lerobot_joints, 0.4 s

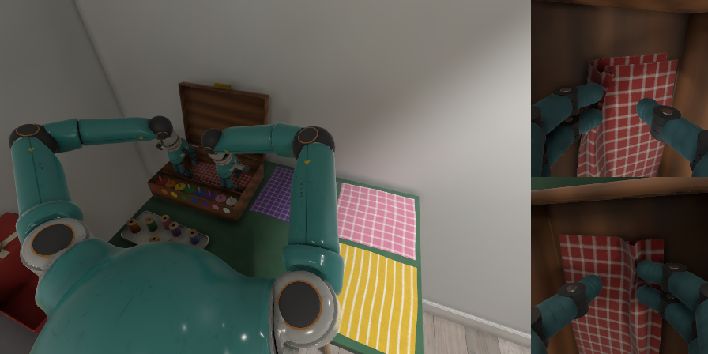R joints 136 29 -97 85 -91 74 94, 563 65 829, 33 -5 -94, -93 14 -34, 27, tips 0 -23 146, 12 22 146, -12 21 147. L joints 124 81 -94 107 -94 64 48, 593 251 833, 34 -4 -94, 93 -14 34, 27, tips 0 22 145, 12 -21 147, -12 -21 147. Torso joints 334. Base. Camera -78 -223 1479, 71 19 -68, 24 -97 -3
{"right_j1.pos": 136.4, "right_j2.pos": 29.5, "right_j3.pos": -96.9, "right_j4.pos": 85.4, "right_j5.pos": -91.3, "right_j6.pos": 74.0, "right_j7.pos": 94.3, "right_grip.pos": 21, "right_thumb_x.pos": 0.0, "right_thumb_y.pos": -22.7, "right_thumb_z.pos": 145.7, "right_index_x.pos": 11.5, "right_index_y.pos": 21.6, "right_index_z.pos": 146.2, "right_middle_x.pos": -11.5, "right_middle_y.pos": 21.3, "right_middle_z.pos": 146.8, "left_j1.pos": 124.1, "left_j2.pos": 80.9, "left_j3.pos": -94.1, "left_j4.pos": 107.1, "left_j5.pos": -94.2, "left_j6.pos": 63.8, "left_j7.pos": 47.6, "left_grip.pos": 21, "left_thumb_x.pos": 0.0, "left_thumb_y.pos": 22.4, "left_thumb_z.pos": 145.5, "left_index_x.pos": 11.5, "left_index_y.pos": -21.1, "left_index_z.pos": 146.7, "left_middle_x.pos": -11.5, "left_middle_y.pos": -21.2, "left_middle_z.pos": 146.8, "t1.pos": 333.6, "forward.pos": 0.0, "left.pos": 0.0, "turn_left.pos": 0.0}

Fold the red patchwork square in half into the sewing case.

{"right_j1.pos": 138.2, "right_j2.pos": 30.5, "right_j3.pos": -95.4, "right_j4.pos": 87.5, "right_j5.pos": -89.3, "right_j6.pos": 76.0, "right_j7.pos": 95.0, "right_grip.pos": 21, "right_thumb_x.pos": 0.0, "right_thumb_y.pos": -22.5, "right_thumb_z.pos": 145.6, "right_index_x.pos": 11.5, "right_index_y.pos": 20.8, "right_index_z.pos": 147.2, "right_middle_x.pos": -11.5, "right_middle_y.pos": 21.5, "right_middle_z.pos": 146.8, "left_j1.pos": 125.8, "left_j2.pos": 82.9, "left_j3.pos": -92.7, "left_j4.pos": 108.9, "left_j5.pos": -91.5, "left_j6.pos": 66.7, "left_j7.pos": 46.8, "left_grip.pos": 21, "left_thumb_x.pos": 0.0, "left_thumb_y.pos": 22.6, "left_thumb_z.pos": 146.0, "left_index_x.pos": 11.5, "left_index_y.pos": -21.5, "left_index_z.pos": 146.8, "left_middle_x.pos": -11.5, "left_middle_y.pos": -21.5, "left_middle_z.pos": 146.2, "t1.pos": 333.7, "forward.pos": -0.1, "left.pos": 0.0, "turn_left.pos": 0.0}
